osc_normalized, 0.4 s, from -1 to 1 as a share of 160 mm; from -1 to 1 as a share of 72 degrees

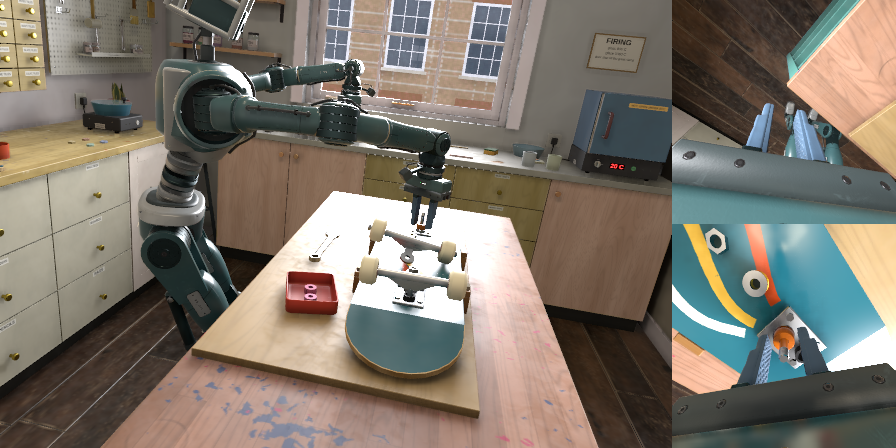R 578 -298 96, 0 0 -100, -58 82 0, 33. L 519 329 233, -1 0 -100, 5 -100 0, 26. Base. Camera 48 -1445 492, 24 91 -32, 97 -22 10

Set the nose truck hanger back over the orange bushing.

[-0.046, -0.085, 0.309, 0.027, 0.029, -0.091, 0.39, 0.000, 0.000, 0.000, 0.000, 0.000, 0.000, 0.53, 0.000, 0.000, 0.000]
